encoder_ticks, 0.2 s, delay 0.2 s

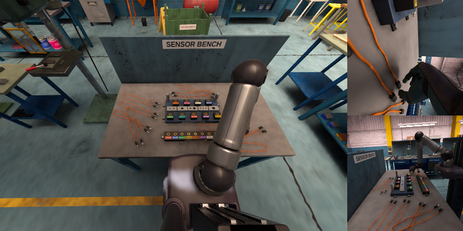R joints 20 54 -26 122 -5 -48 -33, 402 -358 28, -2 -71 -71, 100 -3 0, 10, tips 15 29 125, 15 64 125, 6 44 74, -10 40 66, -22 39 59. Torso joints 751. Base. Head 0 57. Camera 12 153 763, 54 0 -84, 0 -100 0
2270,2664,1757,3435,1991,1503,1668,10,15,29,125,15,64,125,6,44,74,-10,40,66,-22,39,59,751,0,0,2048,2048,2700

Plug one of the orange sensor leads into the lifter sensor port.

2286,2695,1765,3417,1979,1486,1676,10,15,29,124,15,65,125,6,43,74,-10,40,66,-21,39,60,751,0,0,2048,2048,2700
